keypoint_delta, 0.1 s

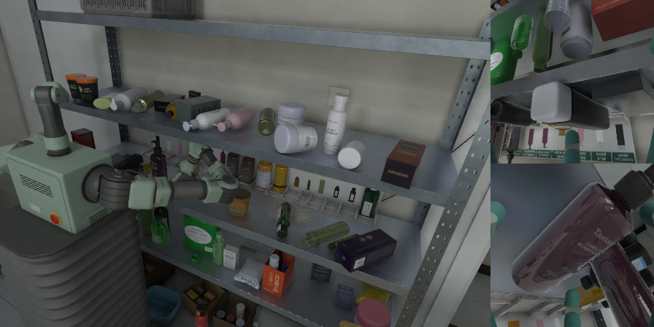R -260 718 1223, -38 91 16, -91 -40 8, 130, tips 0 -73 147, 63 37 147, -63 37 147. L -777 740 1300, 43 85 31, -85 27 45, 142, tips 0 82 147, 71 -41 147, -71 -41 147. Base. Camera 1766, 2 44 90, 100 -5 0

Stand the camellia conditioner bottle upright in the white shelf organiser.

R473501513505503477501502513t500500500i501500500m500500500 L500500500499500501499501501 B500500500
